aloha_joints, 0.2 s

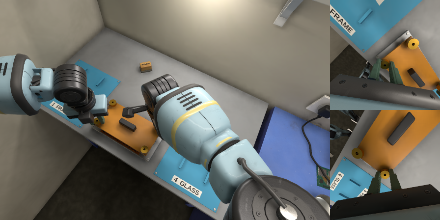R joints 84 1 -103 52 84 -69 98, 520 -15 55, -2 1 -100, 69 72 -1, 23. L joints 68 34 -80 89 62 -79 -95, 461 182 54, 1 0 -100, 49 -87 0, 23. Torso joints 499. Base. Camera 309 -101 624, 44 14 -89, 39 -92 4
[1.189, 0.591, -1.404, 1.547, 1.080, -1.385, -1.665, 0.21, 1.461, 0.024, -1.798, 0.915, 1.468, -1.200, 1.707, 0.21, 0.499, 0.000, 0.000, 0.000]

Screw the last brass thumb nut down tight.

[1.232, 0.593, -1.469, 1.554, 1.113, -1.352, -2.144, 0.09, 1.453, 0.031, -1.777, 0.921, 1.444, -1.208, 2.205, 0.09, 0.499, 0.000, 0.000, 0.000]
